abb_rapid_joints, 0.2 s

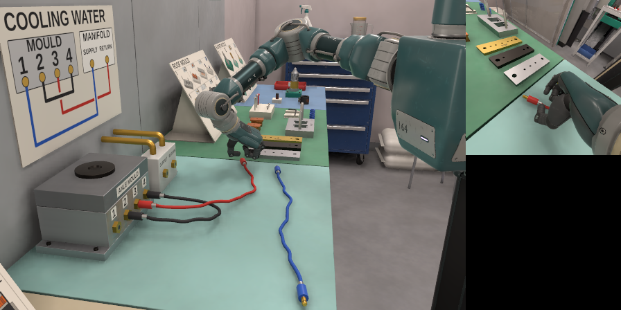R joints 106 66 -131 104 -86 105 39, 357 -416 33, 3 -37 -93, -100 -7 -1, 13, tips 18 27 107, 18 66 107, 7 43 74, -10 41 66, -21 39 60. Torso joints 626. Base. Camera 532 715 456, -12 -93 -34, -99 12 0
MoveAbsJ [106.3,66.2,-131.1,104.4,-86.2,104.7,38.9], vmax, fine, tool0;
g_MoveTo 13.0;
Set_thumb [17.6,26.8,106.7];
Set_index [17.8,66.5,107.3];
Set_middle [6.6,43.2,74.4];
Set_ring [-9.8,40.7,66.2];
Set_little [-21.1,39.1,59.6];
Set_torso [625.6];
Set_base [0.0,0.0,0.0];

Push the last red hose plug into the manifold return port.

MoveAbsJ [105.9,66.7,-131.4,104.4,-87.1,104.2,38.6], vmax, fine, tool0;
g_MoveTo 13.1;
Set_thumb [17.6,26.6,106.5];
Set_index [17.6,67.0,107.4];
Set_middle [6.6,43.3,73.7];
Set_little [-21.6,39.1,59.6];
Set_base [0.1,0.0,0.0];
